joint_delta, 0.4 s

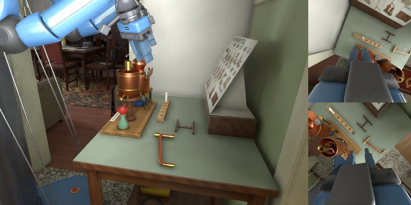R joints -4 1 121 15 -102 -31, 481 -135 1081, 31 27 -91, 65 -76 0, 32. L joints 0 5 120 0 -100 0, 526 213 1100, 42 0 -91, 0 -100 0, 17. Torso joints 844. Base. Camera 473 -802 1176, 6 93 -35, 100 -6 2

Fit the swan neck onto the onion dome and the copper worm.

R598585324498476240500 B500500500
